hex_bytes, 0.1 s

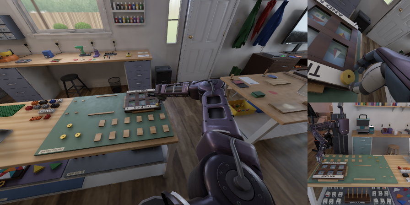R 44 507 579, 0 100 0, 20 0 98, 28, tips 12 19 105, 20 60 106, 5 59 105, -8 34 56, -18 33 50. Base. Camera 567, 0 65 76, 100 0 0

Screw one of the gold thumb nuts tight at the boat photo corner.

84378A7FF8037FA7DFA9E800800800800800800800800800800800800800800800800800800
